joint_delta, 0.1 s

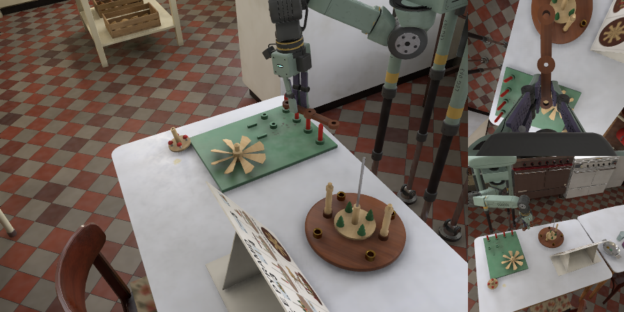R joints 44 113 -75 95 -59 96 131, 694 104 262, -4 13 -99, 96 29 0, 17. Torso joints 614. Base. Camera 1193 845 846, -30 -71 -64, -89 46 -9

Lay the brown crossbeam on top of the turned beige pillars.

R424522493454512502510491 B500500500
